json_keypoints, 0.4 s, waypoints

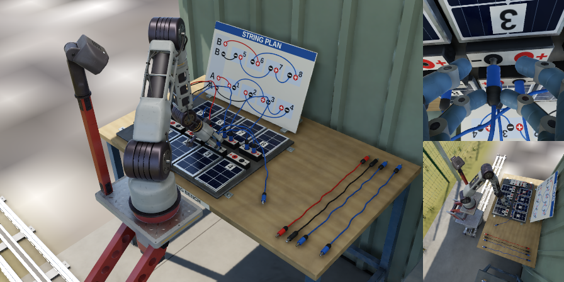R 701 202 86, 58 -4 -81, 7 100 0, 43, tips 18 -29 147, 18 30 147, -18 14 145, -18 -14 145. Camera -415 -1007 1267, 55 60 -58, 71 -70 -6
{"arm": {"points": [631.3, 207.6, 184.1, 698.5, 170.9, 86.5, 703.0, 234.0, 86.4], "thumb": [18.4, -29.3, 146.8], "index": [18.4, 30.0, 146.9], "middle": [-18.4, 13.6, 144.6], "ring": [-18.4, -14.4, 144.8]}}

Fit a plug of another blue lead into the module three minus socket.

{"arm": {"points": [631.3, 207.5, 176.8, 698.4, 170.9, 79.0, 702.9, 233.8, 78.9], "thumb": [18.4, -29.2, 146.7], "index": [18.4, 29.9, 146.6], "middle": [-18.4, -5.0, 135.9], "ring": [-18.4, 4.3, 136.1]}}
